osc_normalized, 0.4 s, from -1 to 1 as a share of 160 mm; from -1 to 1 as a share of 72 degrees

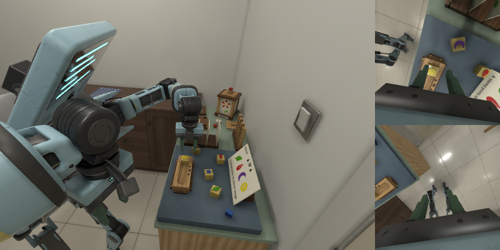R 404 -59 261, 0 0 -100, 0 -100 0, 46. L 388 357 113, 0 -1 -100, 89 45 0, 43. Base. Camera 632 -199 617, -35 77 -53, 90 44 4

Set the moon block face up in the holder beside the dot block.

[0.000, 0.000, 0.000, 0.000, 0.000, 0.000, 0.17, 0.040, 0.444, -0.069, 0.003, 0.003, 0.312, 0.16, 0.000, 0.000, 0.000]
